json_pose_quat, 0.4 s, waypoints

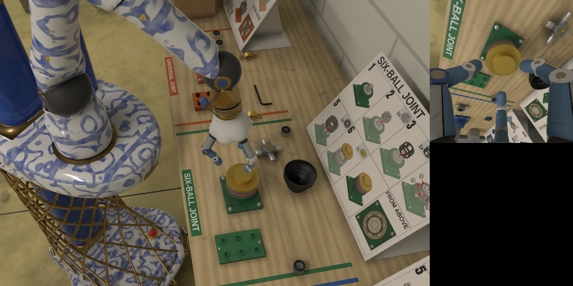R 425 117 149, 14 4 -99, 78 62 14, 64, tips 0 -40 146, 34 20 146, -35 20 146. Base. Camera 659 -390 867, -32 56 -77, 87 50 0
{"arm": {"position": [0.425, 0.117, 0.149], "rotation": [0.054, 0.436, 0.897, 0.050], "gripper": 0.064, "thumb": [0.000, -0.040, 0.146], "index": [0.034, 0.020, 0.146], "middle": [-0.035, 0.020, 0.146]}, "base": [0.000, 0.000, 0.000]}

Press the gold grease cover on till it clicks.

{"arm": {"position": [0.395, 0.107, 0.185], "rotation": [0.131, 0.430, 0.885, 0.122], "gripper": 0.080, "thumb": [0.000, -0.048, 0.146], "index": [0.041, 0.024, 0.146], "middle": [-0.042, 0.024, 0.147]}}
